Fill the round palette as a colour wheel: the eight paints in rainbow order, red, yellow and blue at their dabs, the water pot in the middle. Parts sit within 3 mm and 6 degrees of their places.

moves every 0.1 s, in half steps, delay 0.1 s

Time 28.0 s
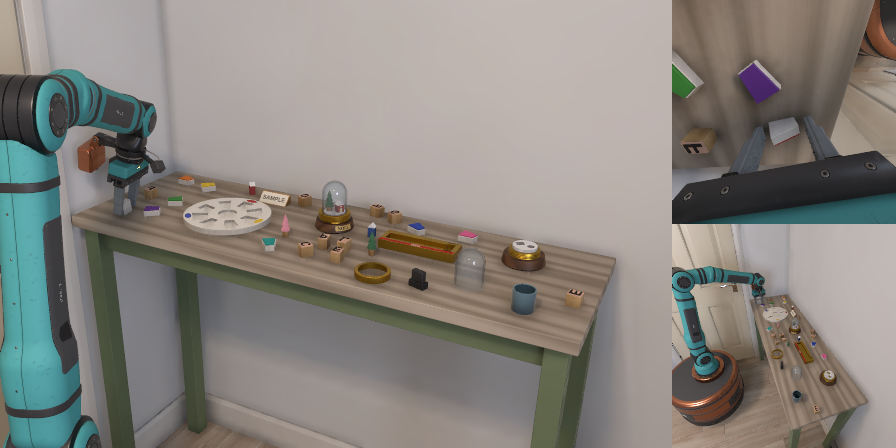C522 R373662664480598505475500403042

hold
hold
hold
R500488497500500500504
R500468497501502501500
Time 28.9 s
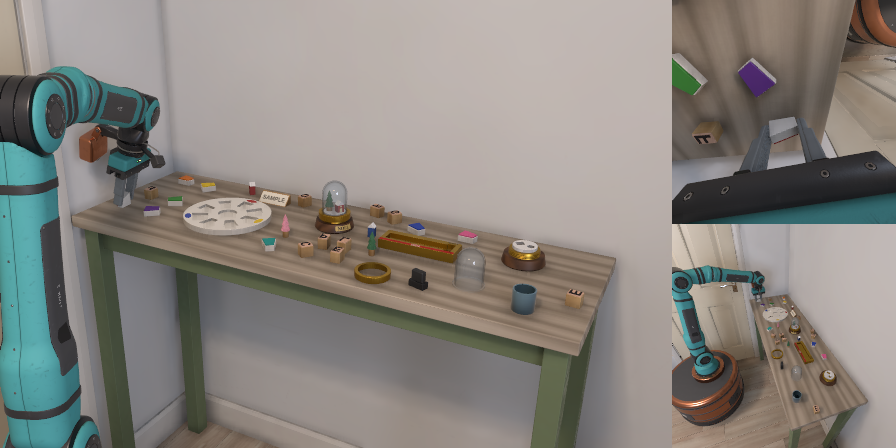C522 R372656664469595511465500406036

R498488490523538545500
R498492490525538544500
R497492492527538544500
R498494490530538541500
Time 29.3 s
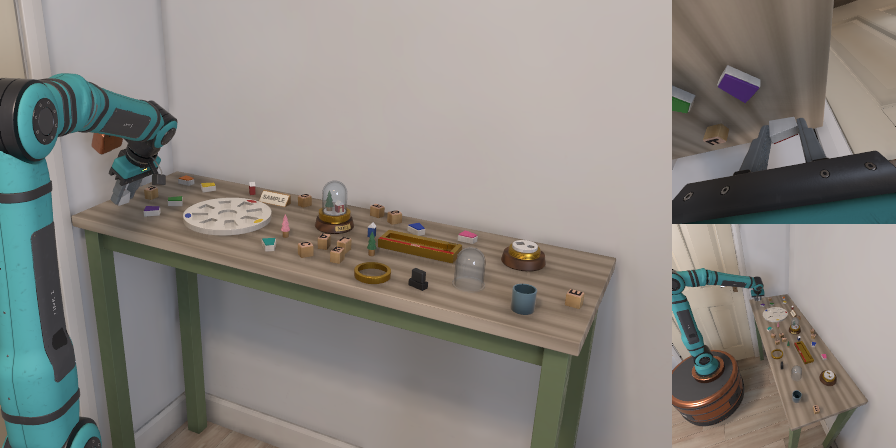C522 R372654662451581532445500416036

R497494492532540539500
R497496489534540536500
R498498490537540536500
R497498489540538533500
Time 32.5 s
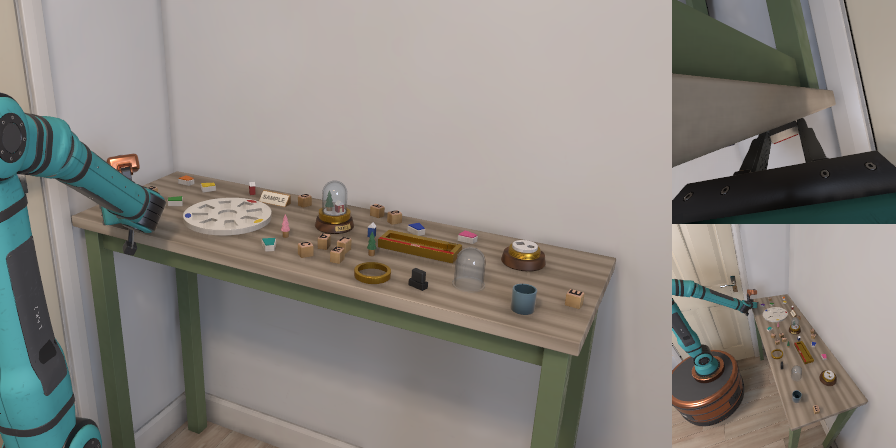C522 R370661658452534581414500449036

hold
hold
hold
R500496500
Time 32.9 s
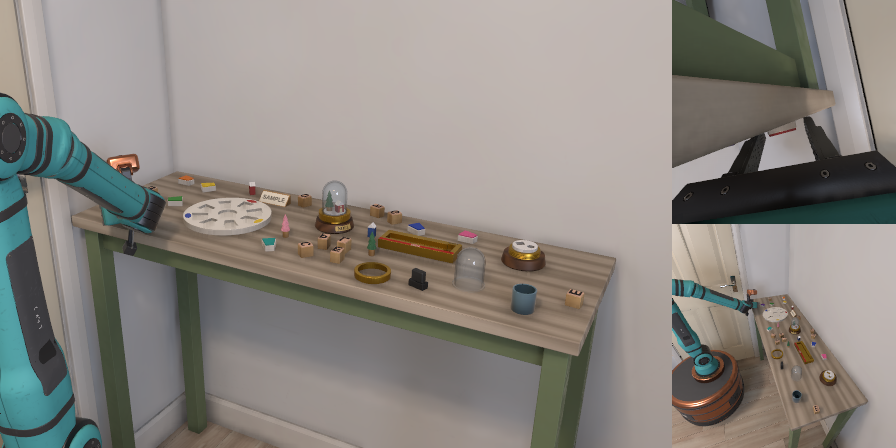C522 R370661657452535581414500449054

hold
R500494500
R500480497
R500464497496500499500
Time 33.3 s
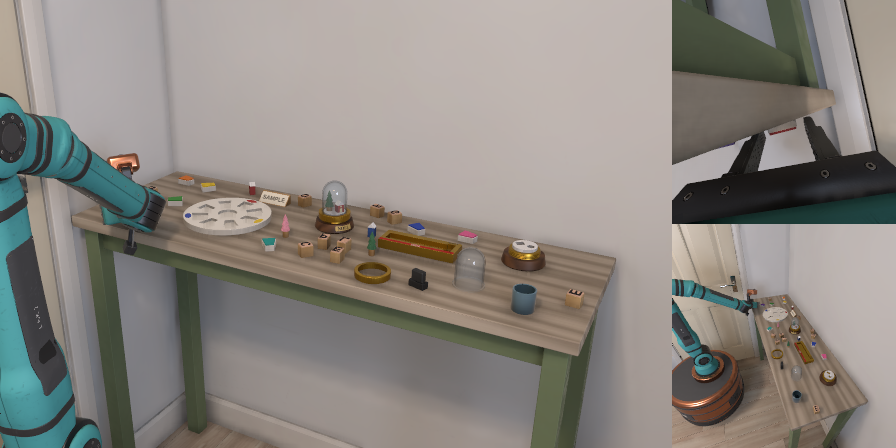C522 R370660658452535581414500449054

R499462496484500490500
R499470499470500482500
R499480499460500475500
R501486499456500474500
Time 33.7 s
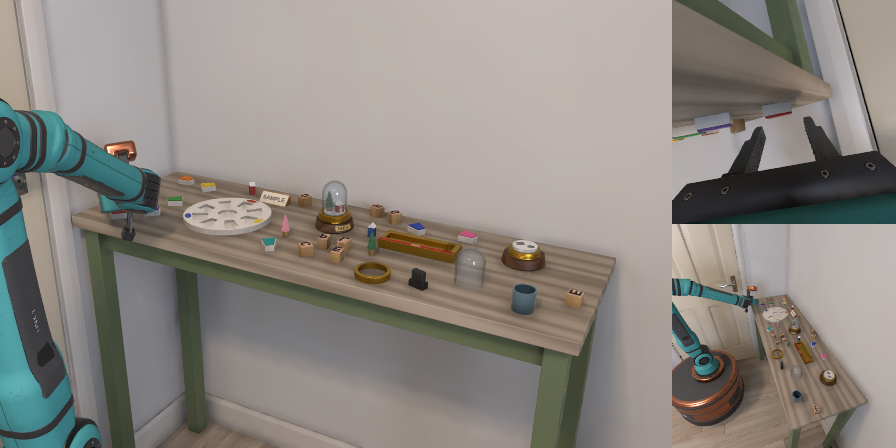C522 R370655658455549575414500449054

R503488497454500472500
R503490497452500472500
R501490499452500472500
R504490499450502471500
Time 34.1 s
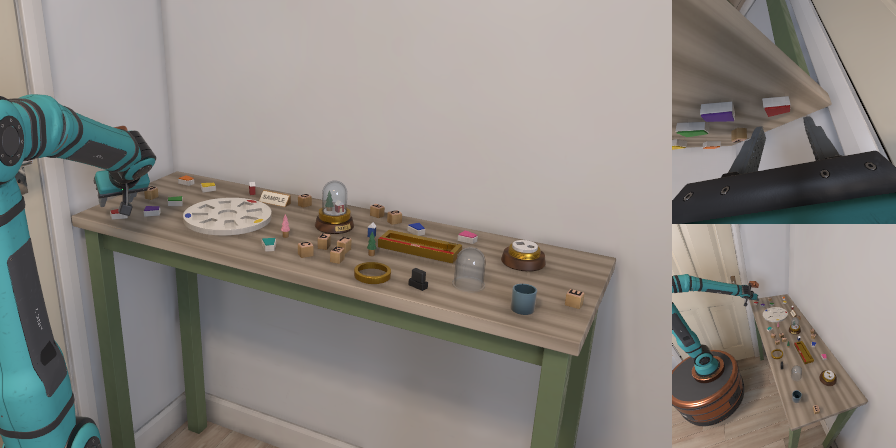C522 R370654657465574558414499448054

R504488499453502471500
R503488497456502474500
R506486494466500478500
R507488490476500485500
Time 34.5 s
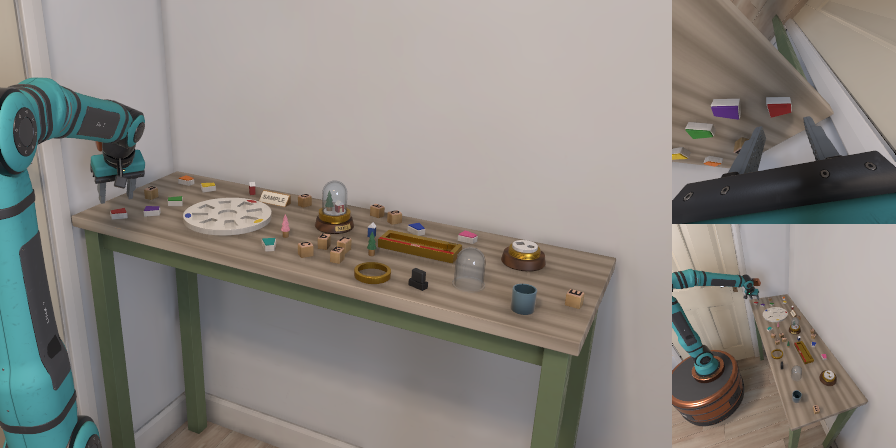C522 R370652658478590537414500449054

R508488489486500492500
hold
hold
hold
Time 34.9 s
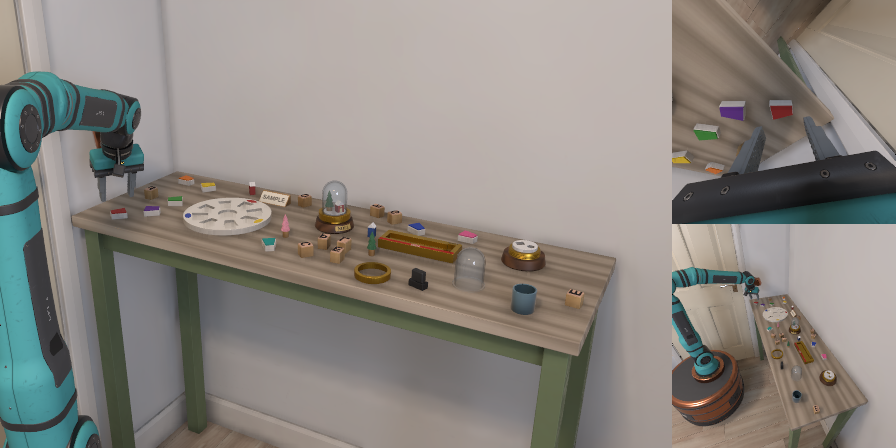C522 R371651656481593531414500449054

R500500500
R497508503500506500500
R497520506500512500500
R496534507500516500500
R497542506499518499500
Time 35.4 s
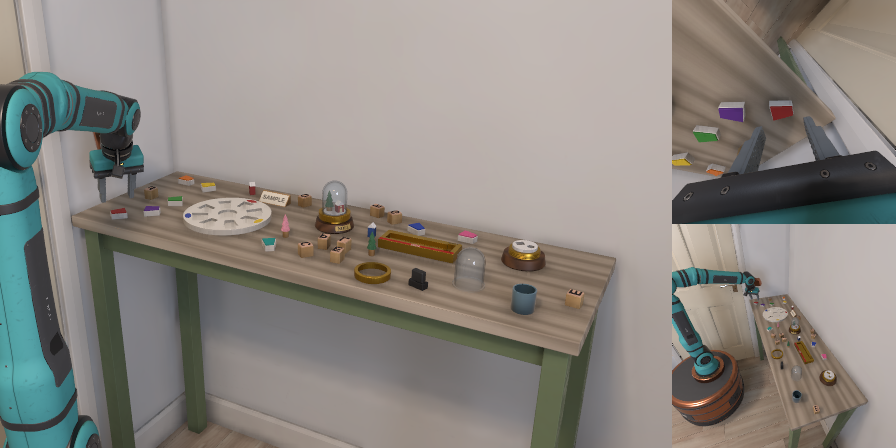C522 R371653657483593531412500453054

R497542503499514499500
R500536500
R501522499
R500510497
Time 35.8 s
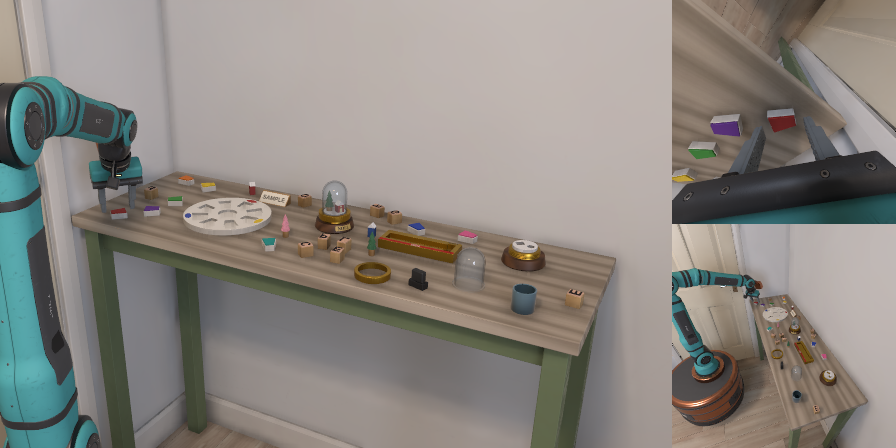C522 R370660658486594532409500459054

hold
hold
hold
R501498499501500501474
hold
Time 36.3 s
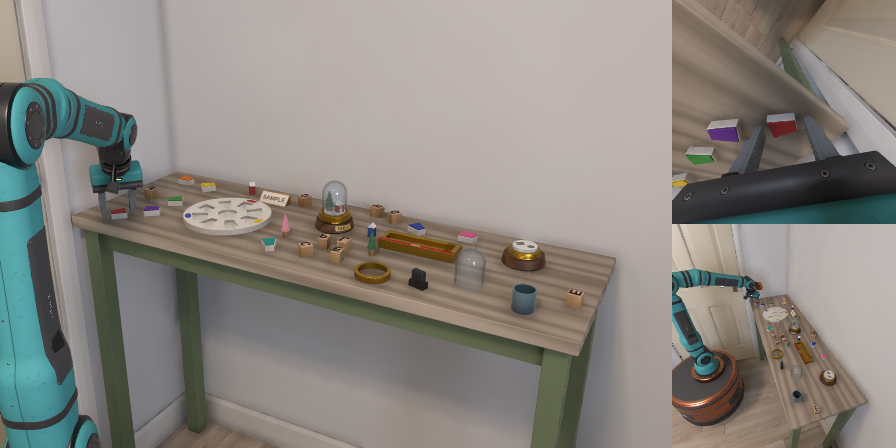C522 R370661658486594532409500459053

hold
hold
R500484497
R500462497
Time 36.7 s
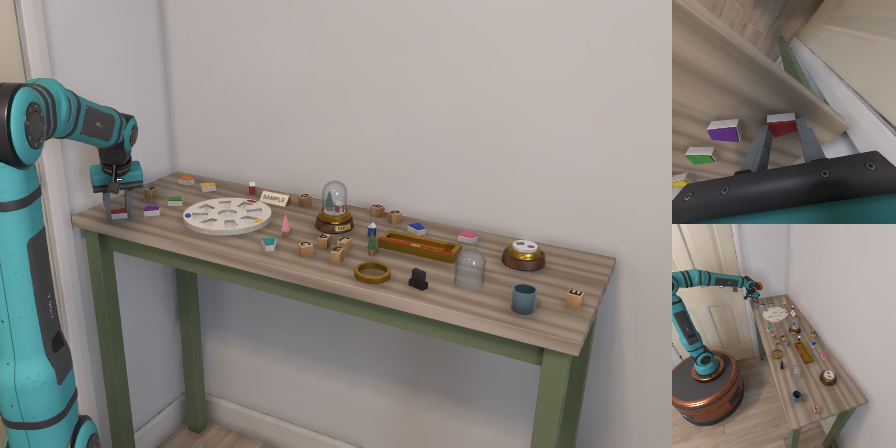C522 R371661658485593532409500459035

R514434500501496499504
R538410504501490499500
R572408509500482500500
R603426514500476500500
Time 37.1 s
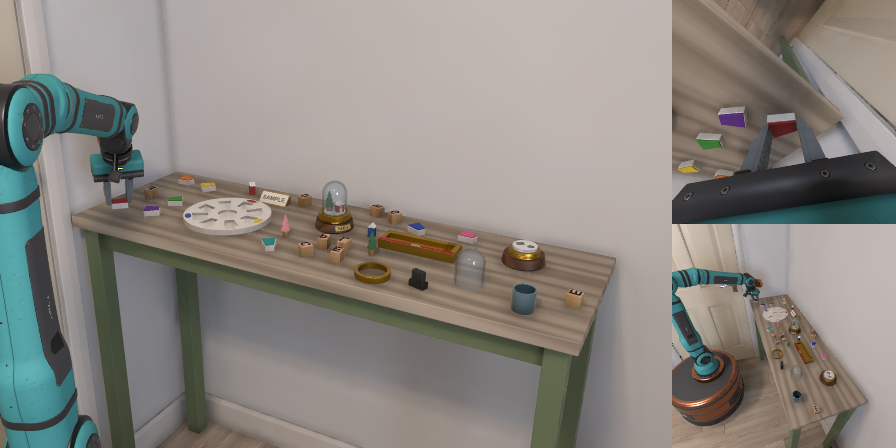C522 R374650658485593532410500456035

R625452518500472500500
R635474520499470499500
R637486520499470499500
R639494521499468499500
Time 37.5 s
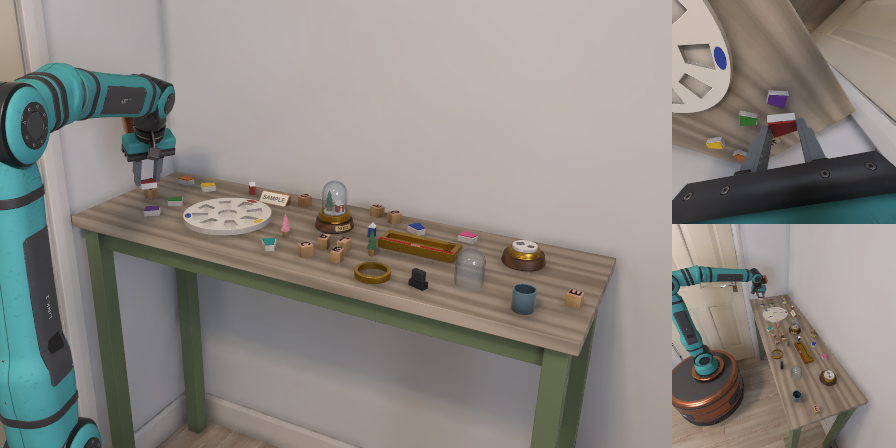C522 R394642662479593529419500442035

R640498522501468499500
R640500522501468499500
R640506520501470499500
R637514520500470500500
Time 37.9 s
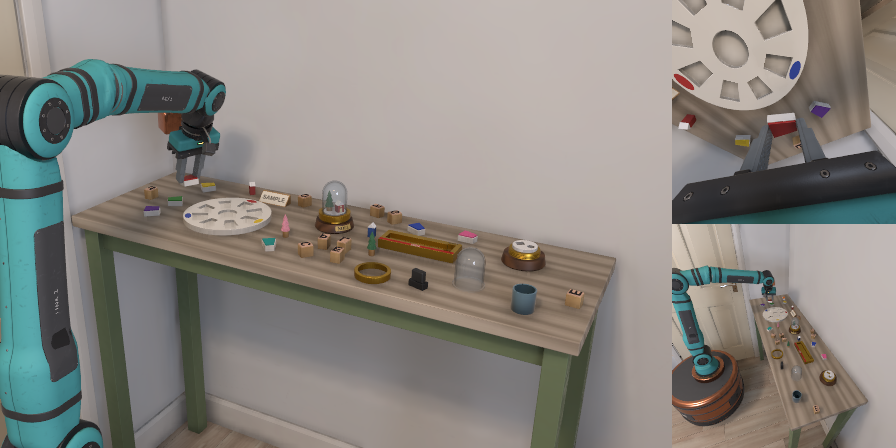C522 R418642666474593525431500428035

R628528518499470499500
R612544517499474499500
R584552512499480499500
R550550506501488499500
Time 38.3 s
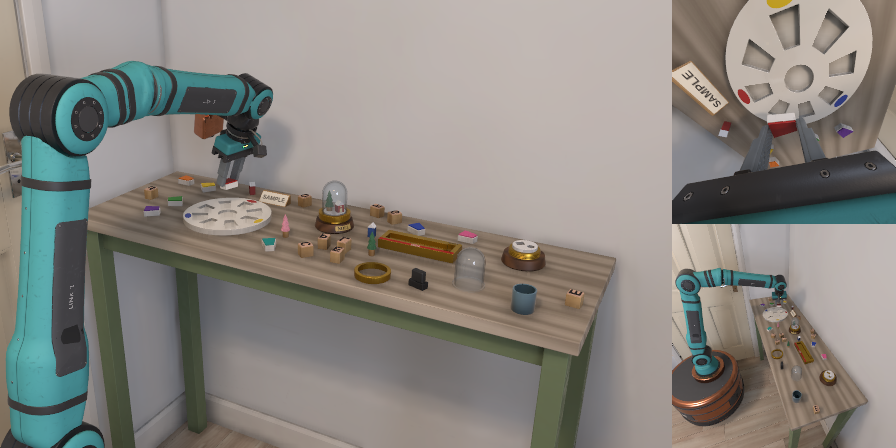C522 R437646669471593520443500418035

R523538503
hold
hold
hold
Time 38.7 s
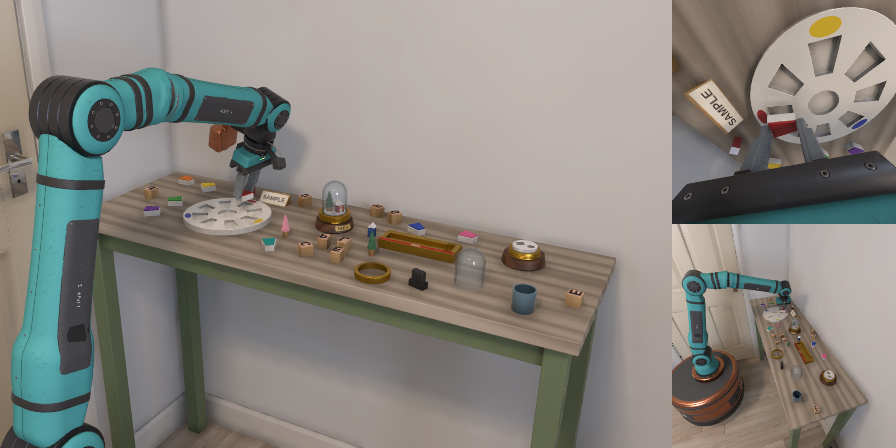C522 R444654671470594519447501415035

R499498499
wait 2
R500502500
R501508501
R501512501497500500500
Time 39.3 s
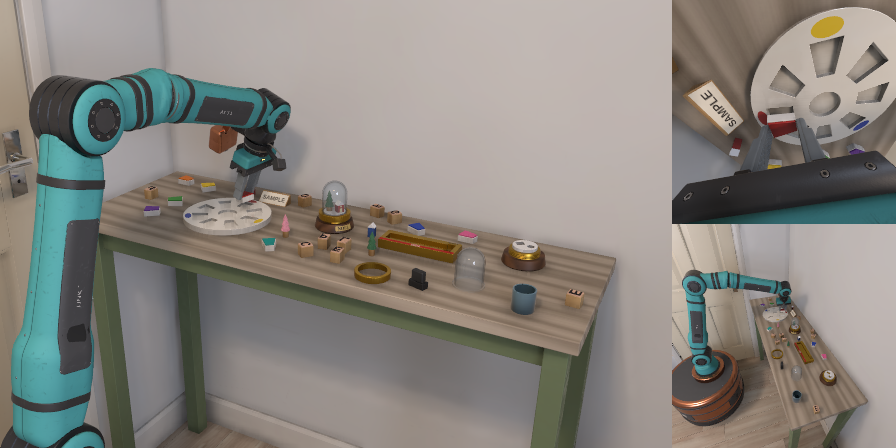C522 R444654671470594519447501415035

R500512500
R499510499
R497510497
R499512499
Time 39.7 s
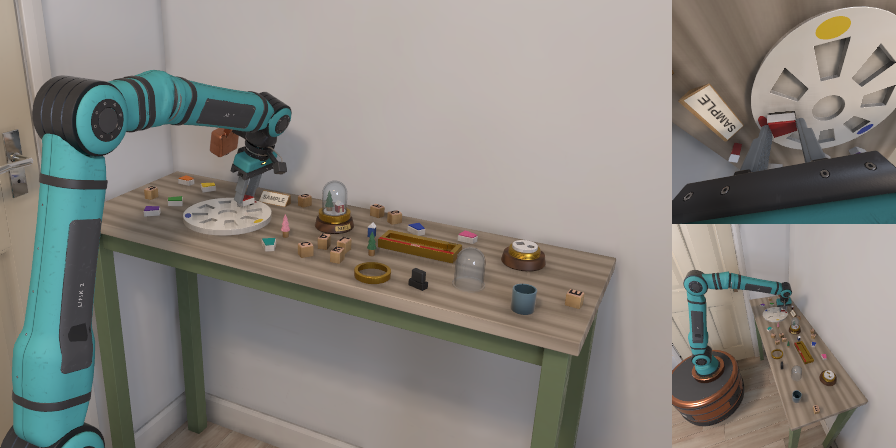C522 R444657671470594518447500415035

R499512499
R500508500
R499502499
hold
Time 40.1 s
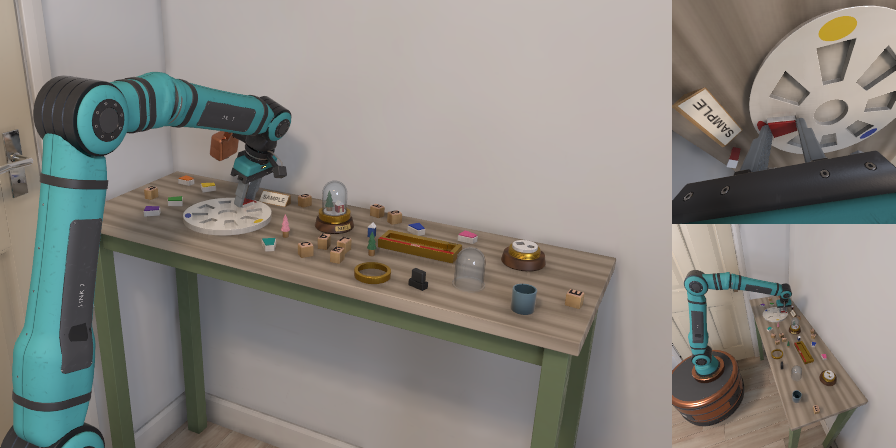C522 R444659671470594518447500415035

R499498499
hold
hold
R499498499500500500514
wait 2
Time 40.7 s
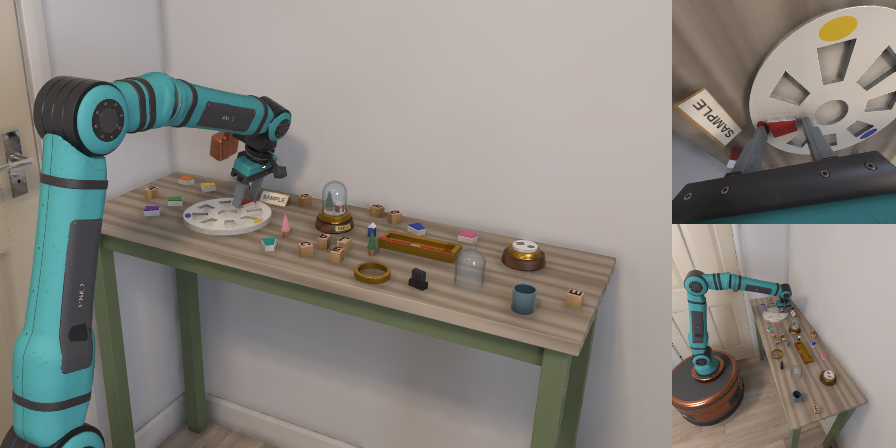C522 R444659671470594518447500415049

hold
R499486499
R497462500
R485438516503516503500
R464422540504546504500
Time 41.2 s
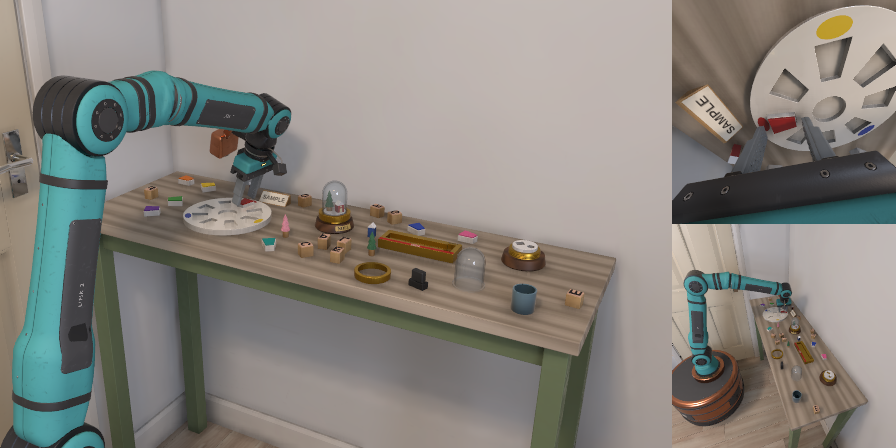C522 R443654672470594519445500416049

R439428566507574507500
R422444586510592507500
R415466596513598507500
R413482597514598505500
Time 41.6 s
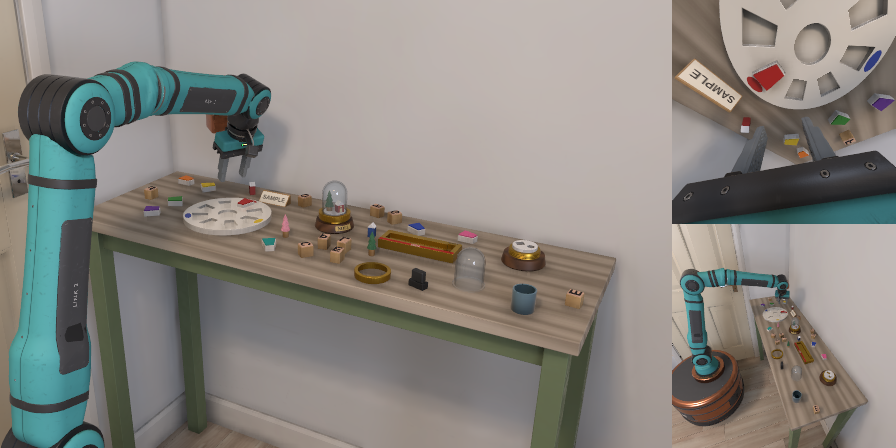C522 R434645682478592532417500444049

R416490594513594504500
R420494587513590501500
R425496583513584501500
R427500580513580498500
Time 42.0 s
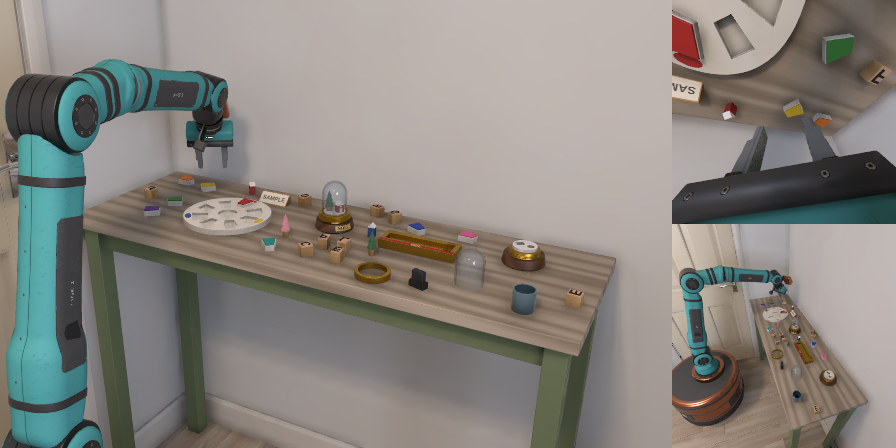C522 R419644699501589546400500502049

R430504580513578498500
R432506579511576497500
R434514576510574496500
R437520570510566496500
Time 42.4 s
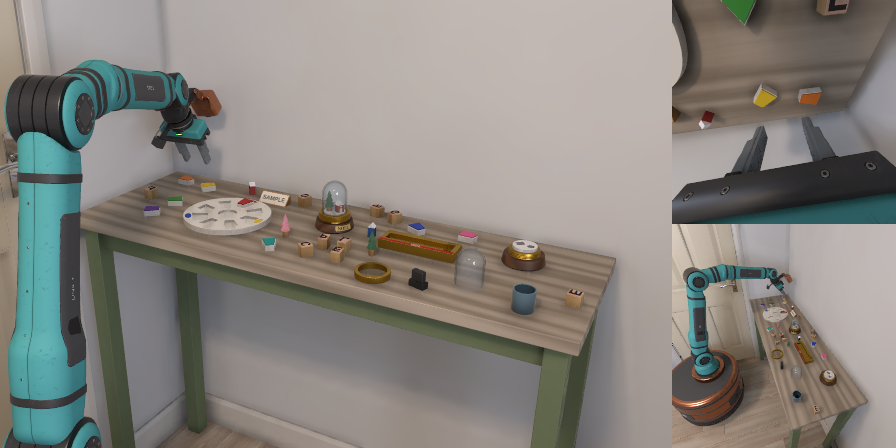C522 R407645713523586546410500545049

R451528553507546496500
R471526533
R489516514501510499500
R497506503
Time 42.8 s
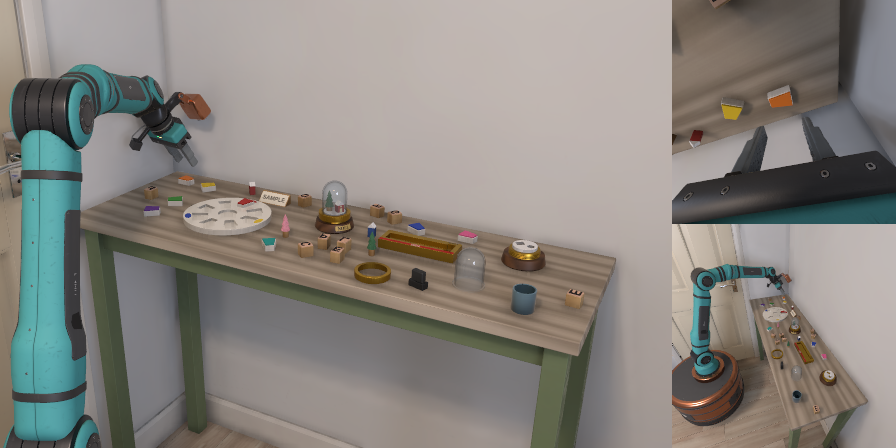C522 R400650720533584542421500562049

hold
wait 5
R503496497
hold
hold
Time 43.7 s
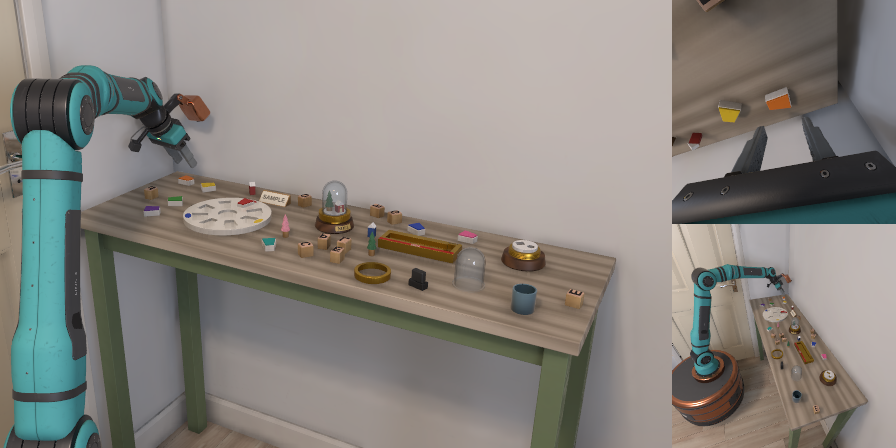C522 R400650720534584542422500562049

hold
R503522497
R501546496501498501500
R501558496
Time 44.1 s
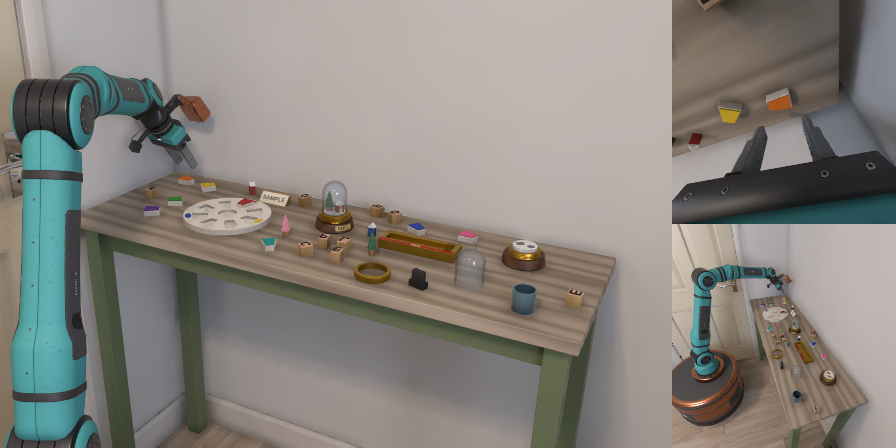C522 R401653720533584542422500562049

R501548496
R501528496
R501512499
R501502499
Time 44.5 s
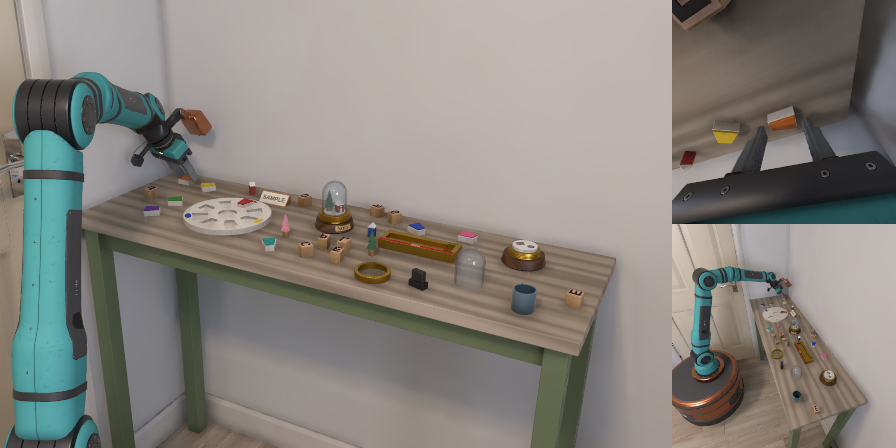C522 R401660720533584543421499562049

hold
hold
R500496497500500500479
hold
hold
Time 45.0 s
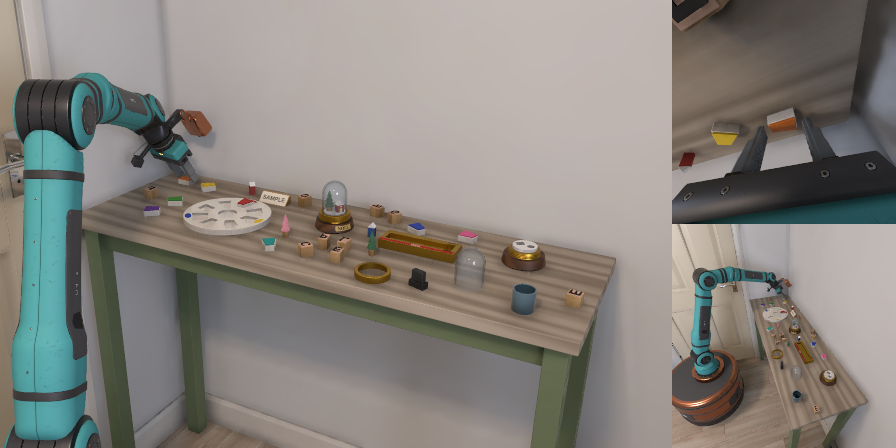C522 R401660720533584543421499562037

hold
R503494497
R503474497
R504448493500504500504
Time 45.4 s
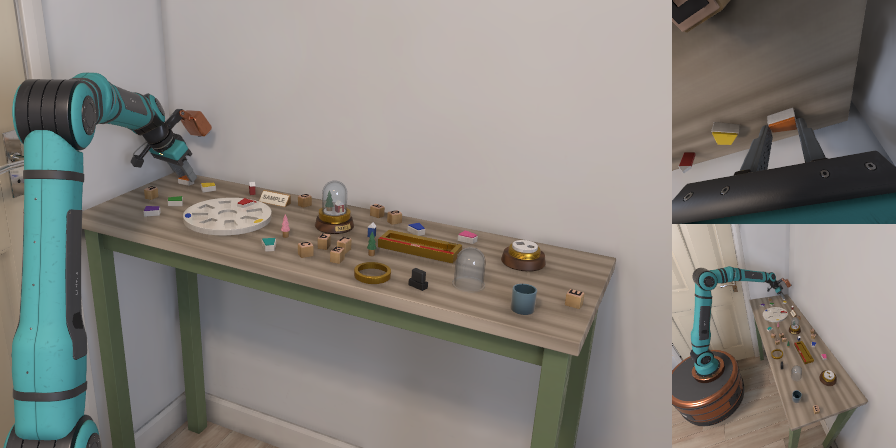C522 R401660720533584543421500562035

R515420479500522500500
R532406459500544500500
R553418434500570500500
R570438414499588499500
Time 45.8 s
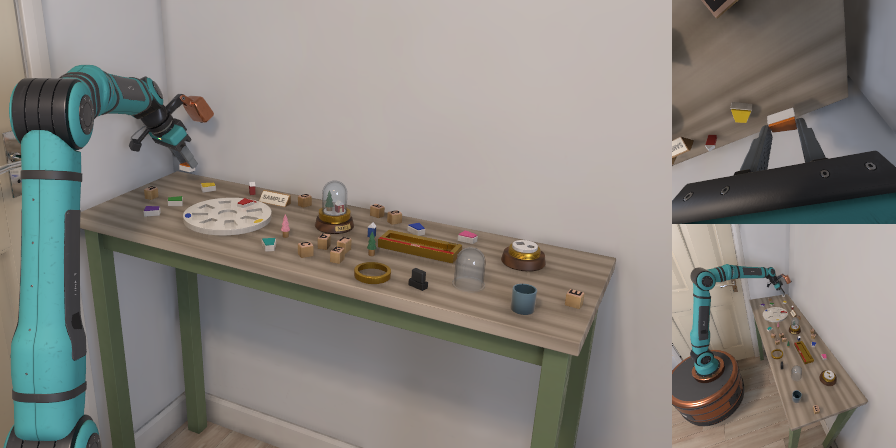C522 R405646715540584535435499576035

R581464403499600499500
R585476399499606499500
R585488396499606499500
R584494394499606499500
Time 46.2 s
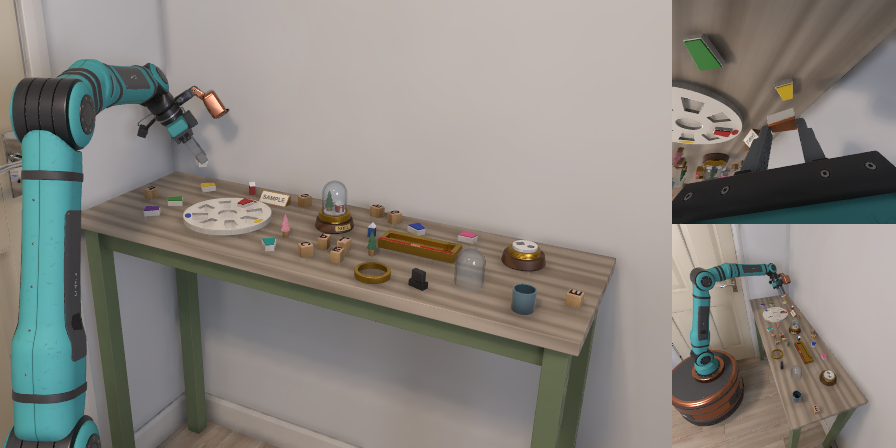C522 R419642699553585507489499599035

R585498393497606500500
R585498396497606500500
R586502394497606500500
R585504396497606500500
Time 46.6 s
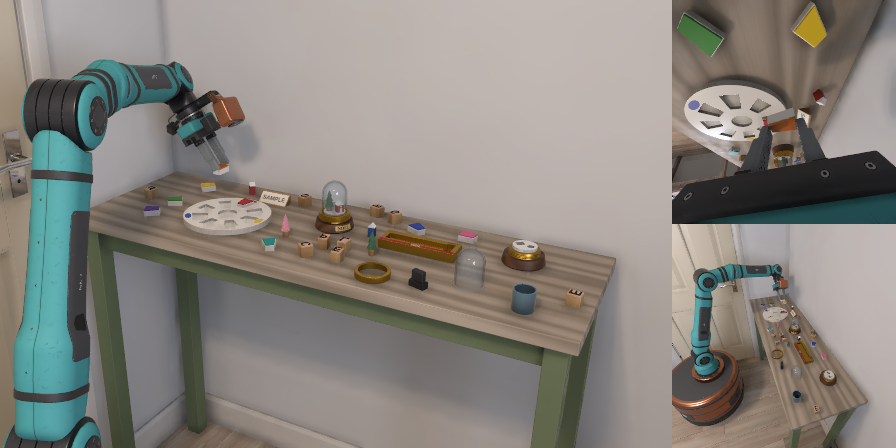C522 R433642682547585476548499588035

R584510394497606500500
R581520397497604500500
R572536409497596500500
R563550424499582501500
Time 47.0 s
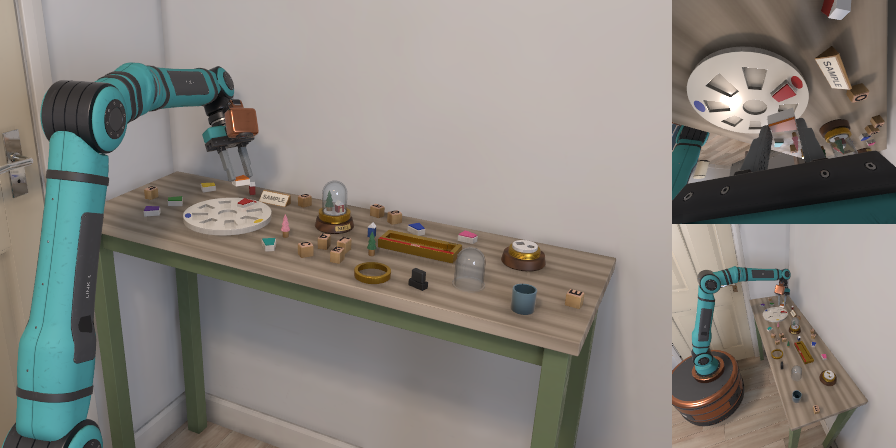C522 R446645665525585453589499546035

R542554449499554501500
R524546470499530501500
R508528486
R501512496
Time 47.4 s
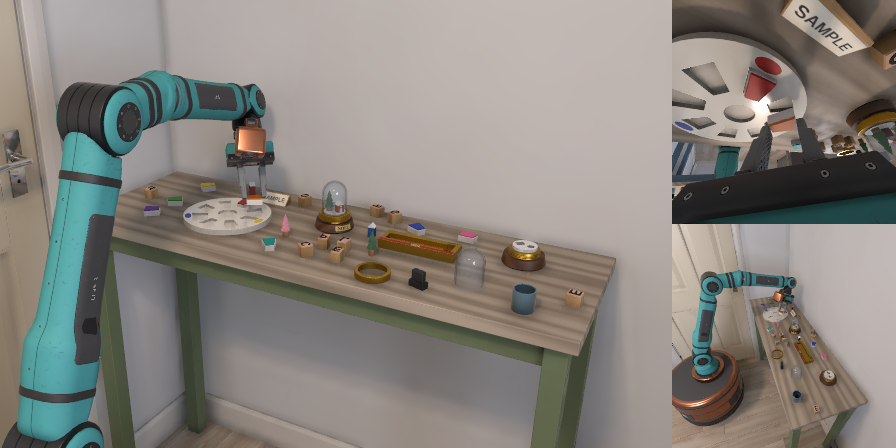C522 R452653659512584448597500523035

hold
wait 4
R499498499
R496498499
hold
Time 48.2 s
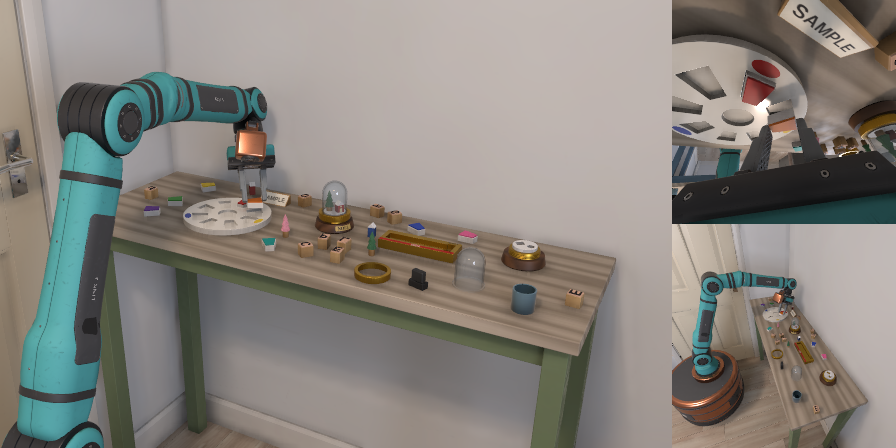C522 R452654659512584448597500522035

hold
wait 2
R500506500
R500512500
R500518500
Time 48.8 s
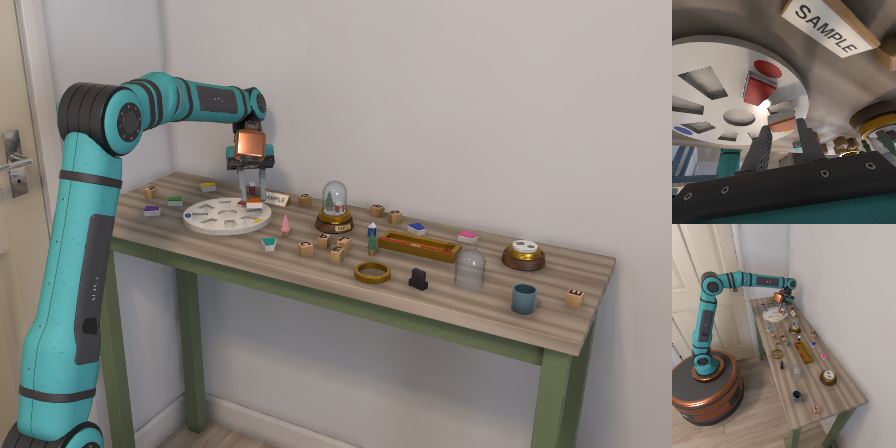C522 R452654659512584448597500522035

R501516499
R500516497
R499514499
R499510499
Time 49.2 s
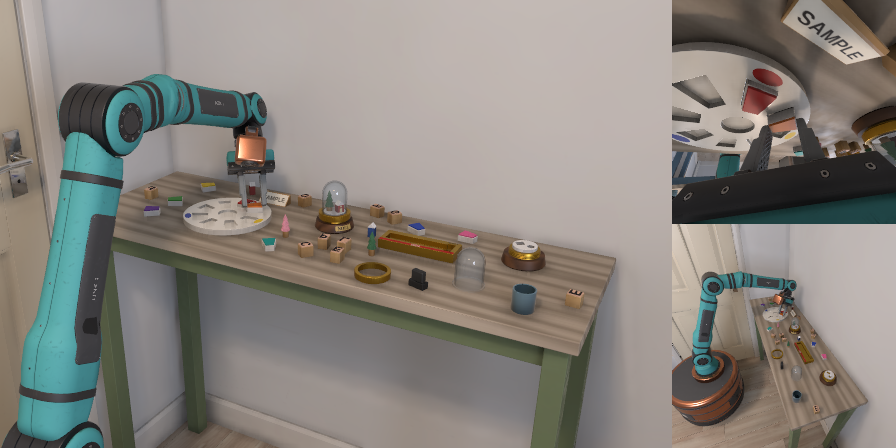C522 R452657659512584447597500522035

hold
hold
R500500497501500499514
hold
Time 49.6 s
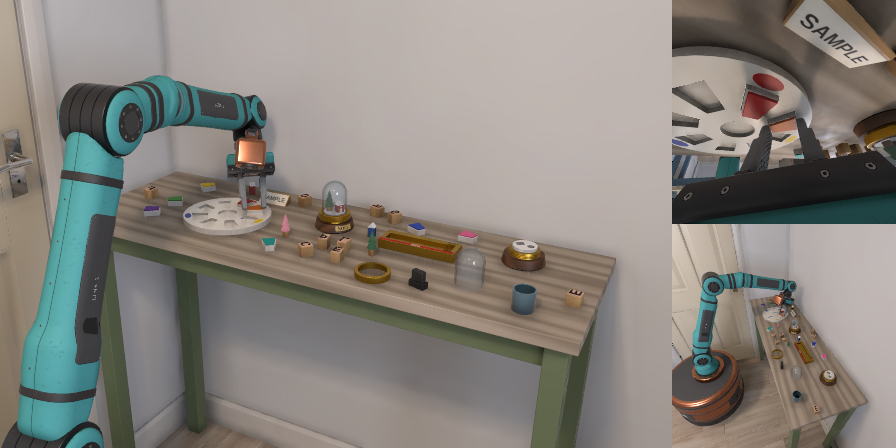C522 R452658659512584447597500522035

hold
hold
R500492500
R499474501
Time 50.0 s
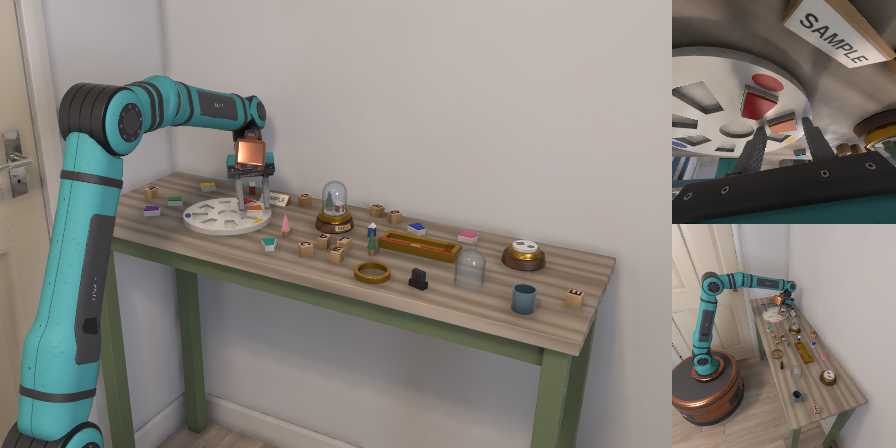C522 R452659659512584448597500522049

R494452506504500501500
R475434531518498504500
R453428560535496509500
R432440590550494512500
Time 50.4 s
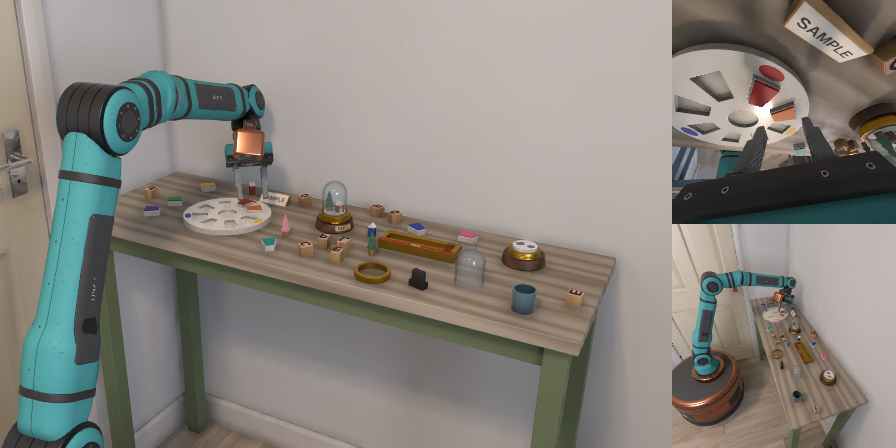C522 R449650664511589455597500523049

R419458608561494515500
R412476618565494516500
R409488621567494518500
R408496623568494519500
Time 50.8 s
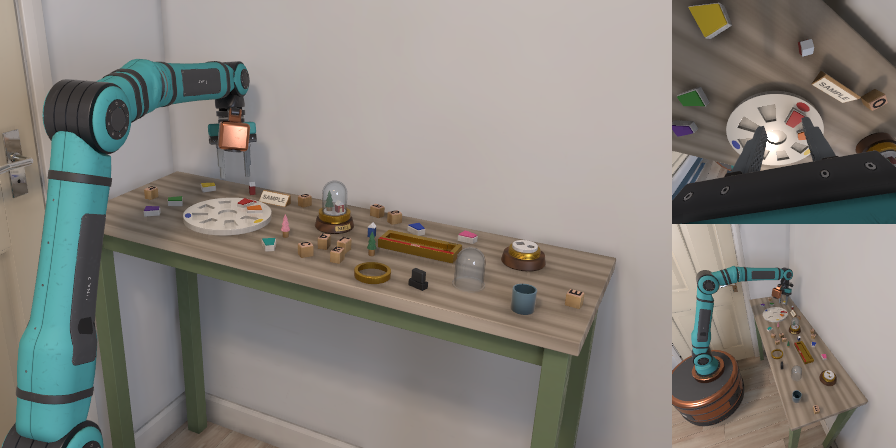C522 R435645682503599489596500527049

R411504623567496520500
R415514616561496518500
R426522601553496515500
R447528571535498509500
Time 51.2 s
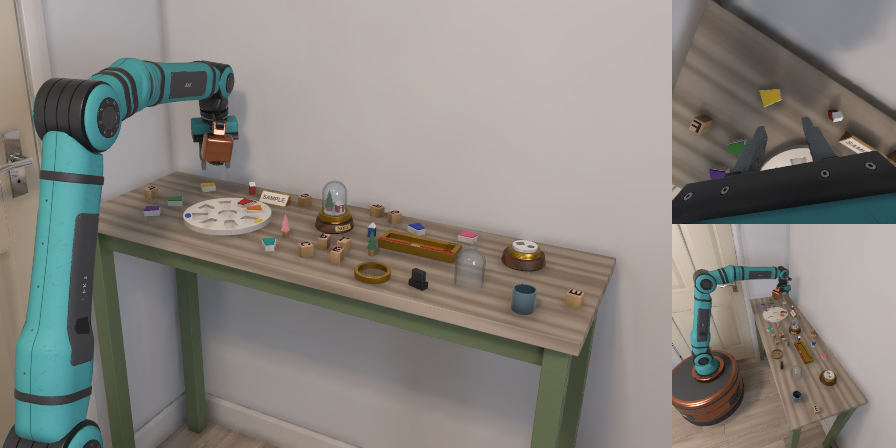C522 R420647702493597523596500530049

R467530543
R485520519509500503500
hold
hold
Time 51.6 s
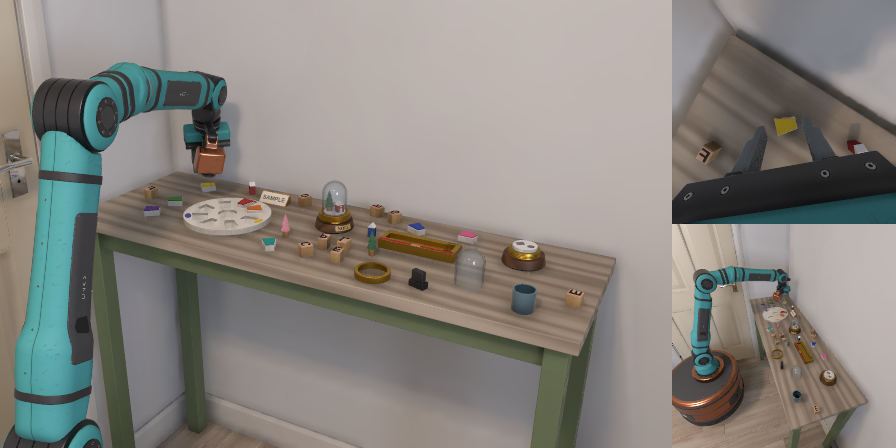C522 R416651708491595531595500530049

hold
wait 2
R499524499
R499548499
R499560499
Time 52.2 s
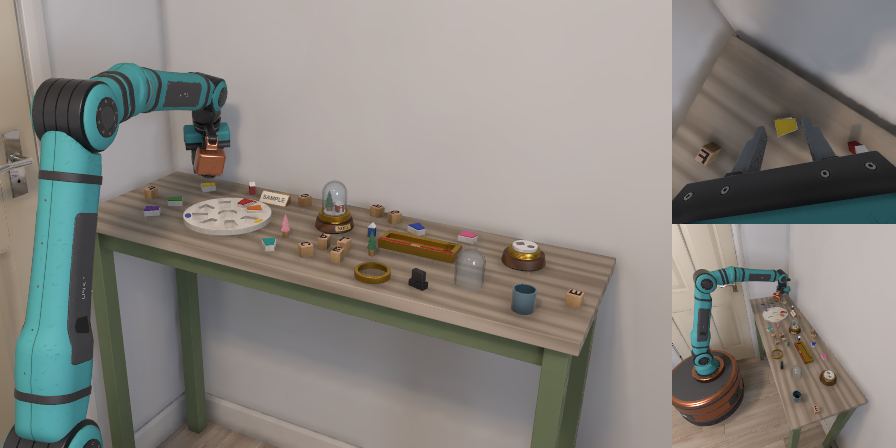C522 R416653707490594531595500530049

R501550499
R500528497
R501512496
R500502497
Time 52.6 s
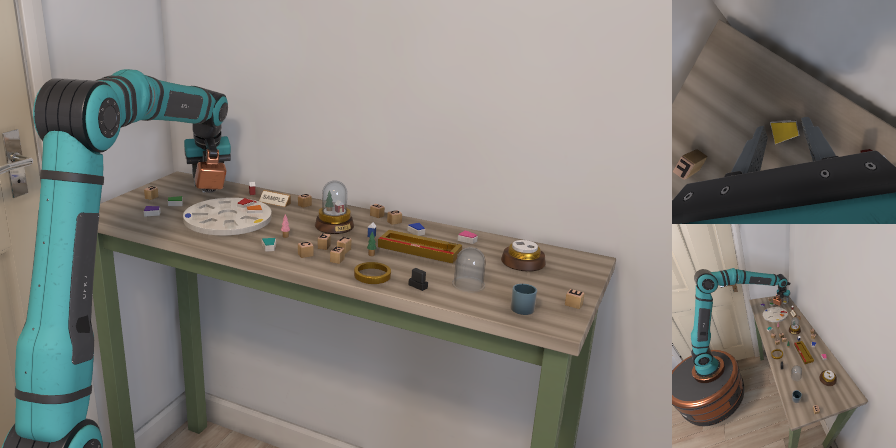C522 R416661708490594531595500530049

hold
hold
R501498499500500500479
R500496497
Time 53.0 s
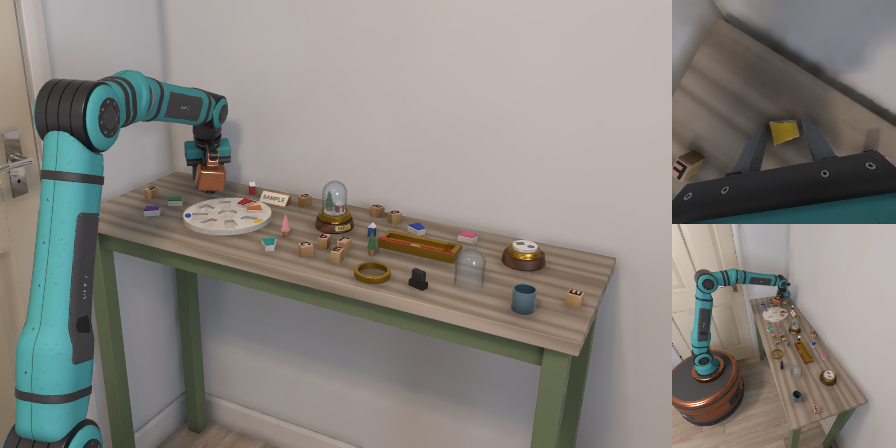C522 R416661708490594531595500530047

hold
hold
R500484497
R501462499
R506436489500488500504
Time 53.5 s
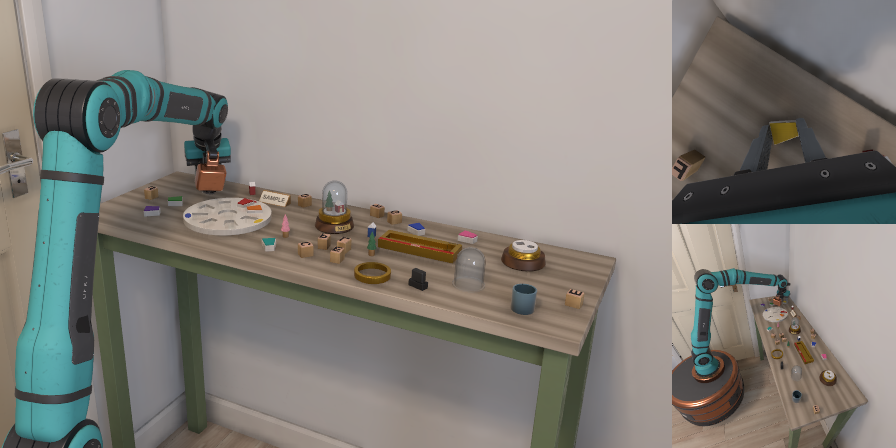C522 R416660707490595531595500530035

R517414469500466500500
R529414445500440500500
R540428425500418500500
R547452412501404501500
